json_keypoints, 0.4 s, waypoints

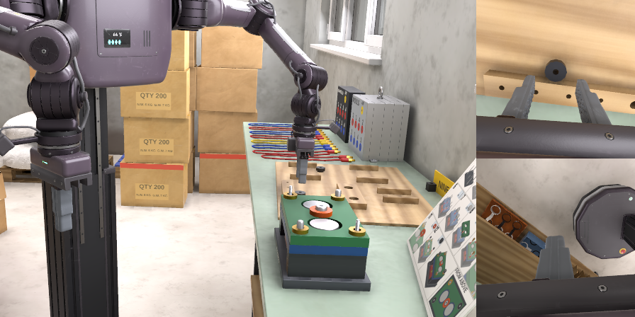R 369 -299 167, 0 0 -100, -100 0 0, 0. L 281 482 72, 0 0 -100, 69 -72 0, 48. Base. Camera 1102 -676 491, -66 71 -26, 73 69 3
{"right": {"points": [369.1, -299.1, 287.2, 379.4, -299.0, 167.2, 359.4, -299.1, 167.2]}, "left": {"points": [280.5, 481.4, 192.5, 303.9, 457.0, 72.5, 257.2, 506.1, 72.5]}, "base": [0.0, 0.0, 0.000]}

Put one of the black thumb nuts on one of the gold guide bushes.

{"right": {"points": [369.4, -299.4, 287.1, 380.0, -299.0, 167.2, 359.6, -299.1, 167.1]}, "left": {"points": [281.7, 481.5, 147.3, 305.1, 457.1, 27.3, 258.4, 506.2, 27.4]}, "base": [-0.1, 0.0, 0.000]}
